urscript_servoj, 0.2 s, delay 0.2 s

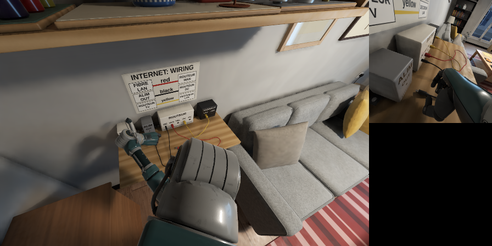R joints 13 -1 30 95 -51 -101 112, 384 -459 33, 20 -31 -93, -83 -55 1, 13, tips 17 27 106, 17 67 108, 6 43 74, -10 40 66, -21 39 60. Torso joints 829. Base. Head -75 48. Camera 73 -80 689, 17 -65 -74, -97 -26 0
servoj([0.2276, -0.0259, 0.5241, 1.6630, -0.8964, -1.7630, 1.9511])
rq_move(219)
set_thumb([0.017, 0.027, 0.106])
set_index([0.017, 0.067, 0.108])
set_middle([0.006, 0.043, 0.074])
set_ring([-0.010, 0.040, 0.066])
set_little([-0.021, 0.039, 0.060])
set_torso([0.829])
set_base([0.000, 0.000, 0.0000])
set_head([-1.3092, 0.8365])

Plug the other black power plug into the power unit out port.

servoj([0.1822, -0.0052, 0.5306, 1.6261, -0.8270, -1.6491, 1.9132])
rq_move(215)
set_thumb([0.017, 0.026, 0.106])
set_index([0.017, 0.068, 0.107])
set_ring([-0.010, 0.040, 0.065])
set_base([0.000, 0.000, 0.0002])
